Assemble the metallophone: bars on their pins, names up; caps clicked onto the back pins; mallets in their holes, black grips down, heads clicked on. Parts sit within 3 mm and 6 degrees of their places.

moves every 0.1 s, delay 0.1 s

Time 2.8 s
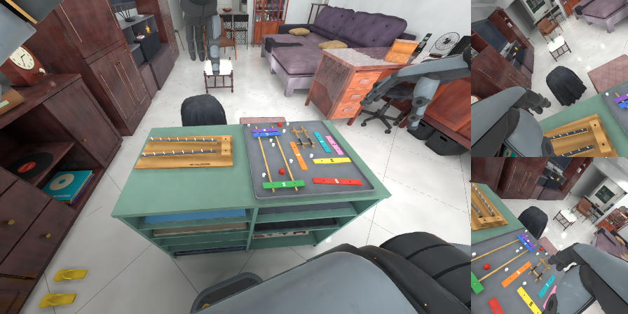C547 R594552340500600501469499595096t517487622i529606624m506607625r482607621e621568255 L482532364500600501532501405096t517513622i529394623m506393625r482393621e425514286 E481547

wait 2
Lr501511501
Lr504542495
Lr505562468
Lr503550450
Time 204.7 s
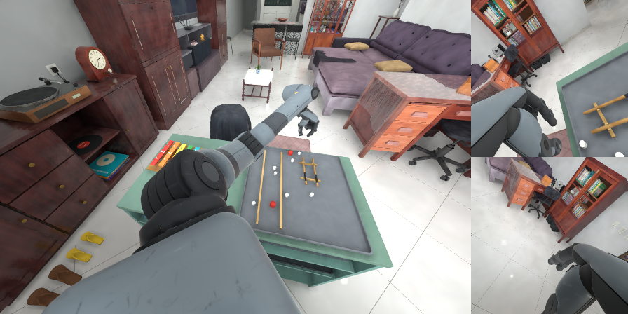C546 R619555154501600500589499546096t517487622i529606623m506607625r482607621e540569114 L585620409500600500400500497009t517472623i525436624m506456575r487460567e507585343 E562546

R500519500e501520500 L500519500e500520500
R500517500e502518500 L499517500e500519500
R500511500e503513500 L500511500e500516501
L499504500
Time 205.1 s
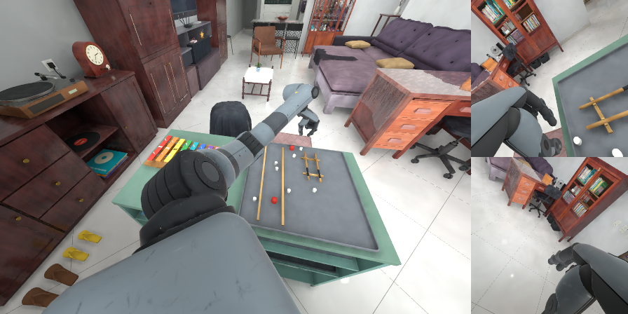C546 R619553154501600500589499546096t517487622i529606623m506607625r482607621e540569114 L586619409500600500400500497009t517472623i525436624m506456575r487460567e507586343 E562546

hold
hold
L500501500
hold
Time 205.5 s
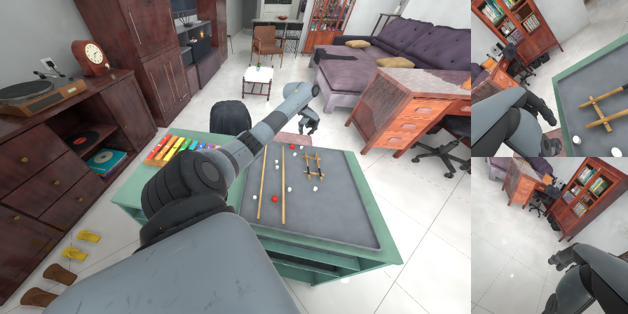C546 R619553154501600500589499546096t517487622i529606623m506607625r482607621e541569114 L585618409500600500400500496009t517472623i525436624m506456575r487460567e507586344 E562546

L501503500
L500509500
L500516500
L500523500
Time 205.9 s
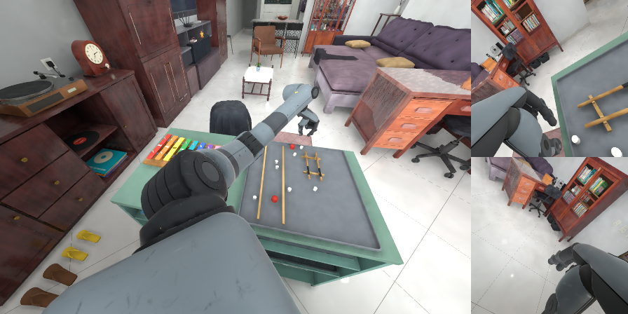C546 R619553154501600500589499546096t517487622i529606623m506607625r482607621e541569114 L585621409500600500400500497009t517472623i525436624m506456575r487460567e507586343 E562546

L501525499
L501520499
R500500500 L500513500
hold
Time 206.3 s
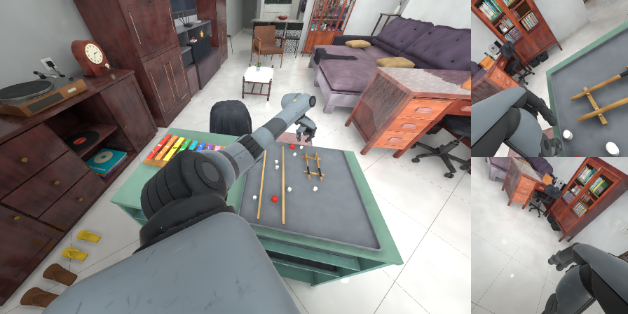C546 R619553154501600500589499546096t517487622i529606623m506607625r482607621e540569114 L586630409500600500400500497009t517472623i525436624m506456575r487460567e507588342 E562546

hold
hold
L500500500
L501502499
L502507496
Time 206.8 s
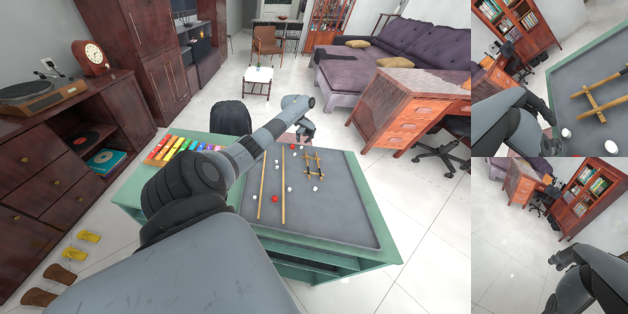C546 R619553154501600500589499546096t517487622i529606623m506607625r482607621e541569114 L586631409500600500400500497009t517472623i525436624m506456575r487460567e507589342 E562546

L502511494
L501514495
L500514498
L500511500
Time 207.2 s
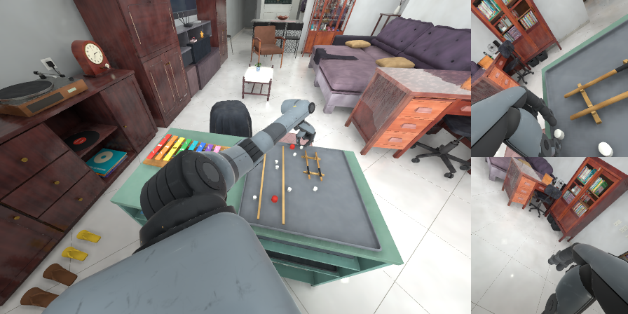C546 R619553154501600500589499546096t517487622i529606623m506607625r482607621e541569114 L586636407500600500400500497009t517472623i525436624m506456575r487460567e507591341 E562546

L501508500
L500506500
L500504501t500501500i500499500
Lt500497500i500502500m500500499r500500499
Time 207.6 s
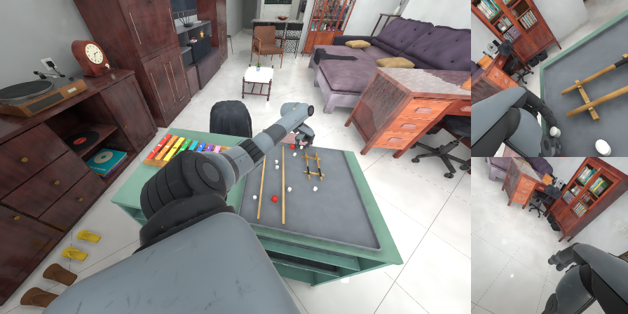C546 R619553154501600500589499546096t517487622i529606623m506607625r482607621e541569115 L587639408500600500400500497009t517472623i525436624m506456575r487460567e508591340 E562546

Lt500494499i499505499m500500497r500500497
hold
Lt499500501i500497501m500500501r500500501
L501504500
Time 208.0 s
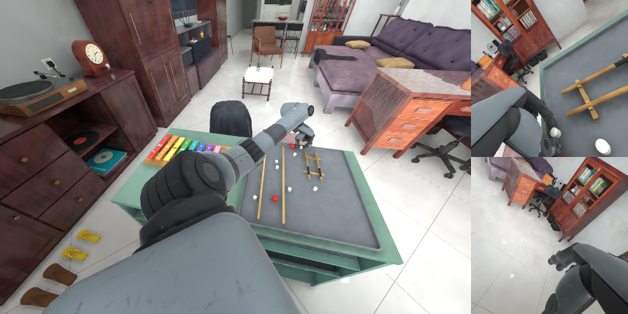C546 R619553154501600500589499546096t517487622i529606623m506607625r482607621e541569115 L587639408500600500400500497006t517471623i525441624m506456573r487460565e508591341 E562546

hold
Lt499501500i500499500
L500504500t500493500i500505500
L499502501
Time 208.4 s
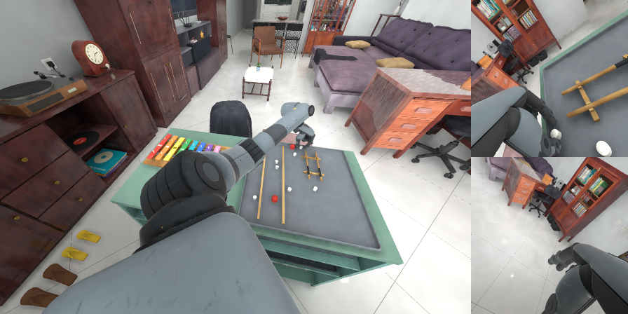C546 R619553154501600500589499546096t517487622i529606623m506607625r482607621e541569115 L587638408500600500400500497009t517472624i525437625m506456575r487460567e508591341 E562546

L499501501t500492499i499506500
Lt500491499i499506500
Lt500493499i500502500
Lt501493498i500504498m500500499r500500499
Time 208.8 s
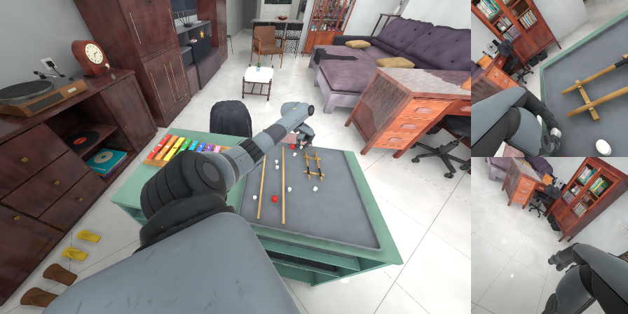C546 R619553154501600500589499546096t517487622i529606623m506607625r482607621e541569114 L587638407500600500400500497002t517468625i524442626m506456575r487460567e508591340 E562546

L500500500t501489496i499508496m500500497r500500497
L500497499
L500492499i499509497m500500497r500500497
L499488499m500500497r500500497
